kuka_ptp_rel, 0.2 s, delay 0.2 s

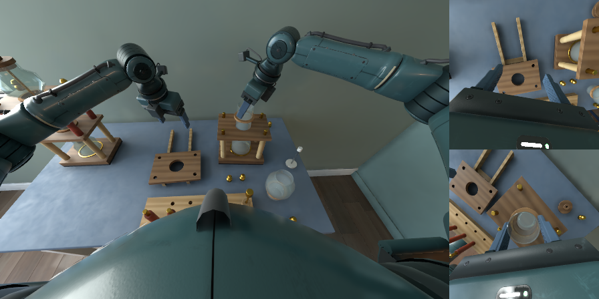R joints 93 36 -87 92 93 -74 0, 535 -95 229, 19 29 -94, 83 -56 0, 56. L joints 76 38 -68 101 72 -93 38, 515 148 202, 24 -9 -97, -34 -94 0, 84. Torso joints 329. Base. Head -3 50. Camera 107 -4 532, 64 -3 -77, -5 -100 0

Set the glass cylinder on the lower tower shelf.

R: PTP_REL {A1 -0.46, A2 0.12, A3 -0.15, A4 0.12, A5 -0.37, A6 0.42, A7 -0.03}
R: GRIP(50.5)
